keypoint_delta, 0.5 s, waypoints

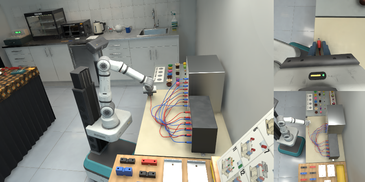R 21 893 1508, 2 82 58, 100 0 -5, 21. Base. Camera 909, -5 49 87, 99 11 0

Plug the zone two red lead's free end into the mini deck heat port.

R500498501521501497479500499
